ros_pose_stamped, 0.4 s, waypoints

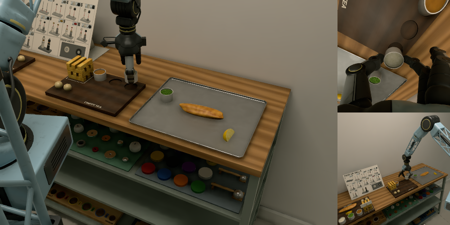R 721 -146 943, 3 0 -100, 98 18 3, 47, tips 0 -37 176, 30 101 174, 0 34 178, -30 100 174. Camera -404 -406 1600, 80 8 -60, 10 -99 1
pose: {position: {x: 0.7210, y: -0.1458, z: 0.9428}, orientation: {x: 0.641, y: 0.767, z: 0.009, w: 0.010}}
gripper: {position: 0.0470}
thumb: {thumb_x: 0.0000, thumb_y: -0.0365, thumb_z: 0.1761}
index: {index_x: 0.0303, index_y: 0.1006, index_z: 0.1739}
middle: {middle_x: 0.0000, middle_y: 0.0338, middle_z: 0.1779}
ring: {ring_x: -0.0303, ring_y: 0.0999, ring_z: 0.1737}

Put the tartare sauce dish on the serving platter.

pose: {position: {x: 0.7276, y: -0.1392, z: 0.9299}, orientation: {x: 0.643, y: 0.765, z: 0.013, w: 0.011}}
gripper: {position: 0.0323}
thumb: {thumb_x: 0.0000, thumb_y: -0.0308, thumb_z: 0.1751}
index: {index_x: 0.0303, index_y: 0.1002, index_z: 0.1741}
middle: {middle_x: 0.0000, middle_y: 0.0258, middle_z: 0.1759}
ring: {ring_x: -0.0303, ring_y: 0.1007, ring_z: 0.1735}
